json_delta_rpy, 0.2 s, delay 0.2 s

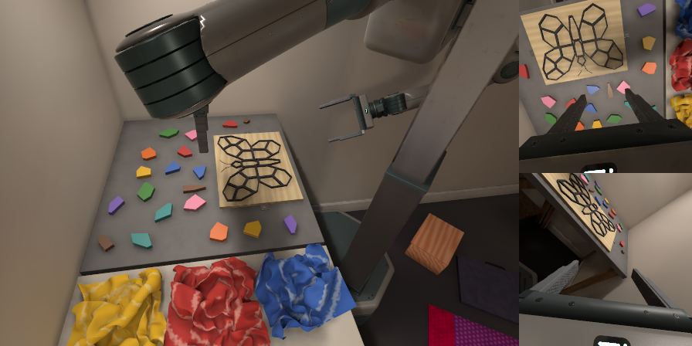R 232 -85 57, 74 54 -41, 65 -39 66, 128. L 387 421 193, 0 -1 -100, -72 70 0, 93. Base. Camera -126 853 691, 42 -59 -69, -78 -62 5

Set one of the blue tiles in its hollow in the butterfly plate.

{"right": {"position": {"x": 0.4, "y": 0.0, "z": -0.1}}, "left": {"position": {"x": 19.1, "y": -6.4, "z": -45.2}, "rotation": {"roll": 0.3, "pitch": -0.1, "yaw": 2.3}, "grip": 0.52}}
